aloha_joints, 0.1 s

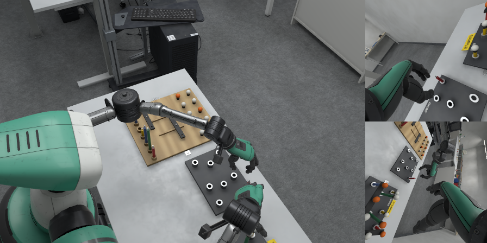R joints -1 114 39 103 121 -64 -57, 540 -310 328, 46 -27 -84, 31 94 -13, 96, tips 15 -12 123, 21 106 124, 4 106 125, -13 107 122, -28 104 102. L joints 104 10 -81 66 70 -62 25, 662 -91 150, 3 -3 -100, -83 56 -4, 32, tips 15 -23 125, 24 -70 126, 6 -70 125, -10 -40 66, -22 -40 59. Torso joints 151. Base. Camera 180 -571 1211, 29 56 -78, 89 -45 1
[1.810, 0.167, -1.407, 1.157, 1.229, -1.080, 0.437, 0.34, 0.015, -0.023, 0.125, 0.024, -0.070, 0.126, 0.006, -0.070, 0.125, -0.010, -0.040, 0.066, -0.022, -0.040, 0.059, -0.025, 1.988, 0.686, 1.792, 2.116, -1.111, -0.995, 1.00, 0.015, -0.012, 0.123, 0.021, 0.106, 0.124, 0.004, 0.106, 0.125, -0.013, 0.107, 0.122, -0.028, 0.104, 0.102, 0.151, 0.000, 0.000, 0.000]

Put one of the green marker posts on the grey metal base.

[1.787, 0.369, -1.366, 1.410, 1.282, -1.120, 0.373, 0.34, 0.015, -0.023, 0.125, 0.023, -0.071, 0.126, 0.006, -0.070, 0.126, -0.010, -0.040, 0.066, -0.022, -0.040, 0.060, -0.024, 1.987, 0.686, 1.792, 2.115, -1.112, -0.994, 1.00, 0.015, -0.012, 0.123, 0.021, 0.106, 0.124, 0.004, 0.106, 0.125, -0.013, 0.107, 0.122, -0.028, 0.104, 0.102, 0.151, 0.000, 0.000, 0.000]
